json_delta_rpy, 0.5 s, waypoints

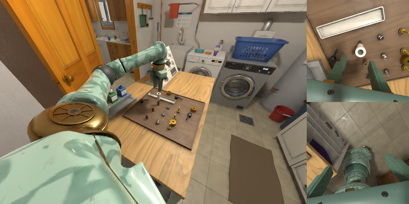R 433 -115 260, 0 0 -100, 0 -100 0, 110. L 470 511 154, -1 1 -100, -8 -100 -1, 45. Base. Head 55 39. Camera 130 70 490, 44 63 -63, 82 -57 0

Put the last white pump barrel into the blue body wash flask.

{"right": {"position": {"x": -0.4, "y": 0.3, "z": 0.3}}, "left": {"position": {"x": 8.8, "y": -5.1, "z": -27.1}, "rotation": {"roll": 0.0, "pitch": -0.4, "yaw": -0.3}}, "base": {"forward": 0.0, "left": 0.1, "turn_left": 0.0}}
